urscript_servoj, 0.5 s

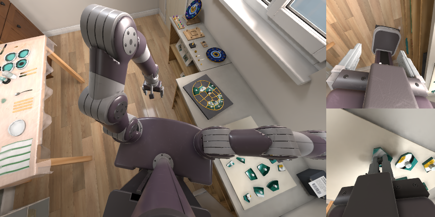R joints 82 66 20 56 0 39 -54, 128 -685 793, 0 1 -100, -48 -88 -1, 12. L joints -13 9 26 124 0 20 13, 326 126 964, 0 0 -100, 0 -100 0, 94. Torso joints 741. Base. Camera -4 7 1590, 36 6 -93, 17 -99 0
servoj([1.4345, 1.1450, 0.3465, 0.9773, 0.0008, 0.6826, -0.9381]) # right
rq_move(223) # right
servoj([-0.2270, 0.1627, 0.4571, 2.1666, 0.0017, 0.3562, 0.2255]) # left
rq_move(0) # left
set_torso([0.741])
set_base([0.000, 0.000, 0.0000])

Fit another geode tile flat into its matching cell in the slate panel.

servoj([1.4232, 1.0314, 0.3681, 1.0613, -0.0008, 0.6908, -0.9517]) # right
rq_move(255) # right
servoj([-0.2258, 0.1629, 0.4572, 2.1665, 0.0023, 0.3561, 0.2237]) # left
set_base([0.000, 0.000, 0.0002])
